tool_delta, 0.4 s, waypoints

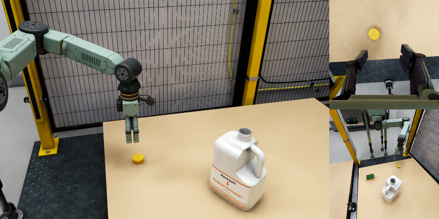R -121 609 859, -1 100 -1, 15 0 -99, 72. Camera 953, 0 51 86, 100 0 0

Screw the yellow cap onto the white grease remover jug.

R517459617500501481500
